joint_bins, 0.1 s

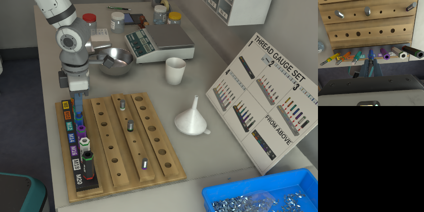R joints 4 26 125 0 30 -26, 483 -31 158, 0 0 -100, 37 -93 0, 13. Torso joints 518. Base. Camera 694 -756 782, 2 77 -63, 99 6 10

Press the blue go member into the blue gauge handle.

128 130 128 128 126 128 0 128 128 128 128
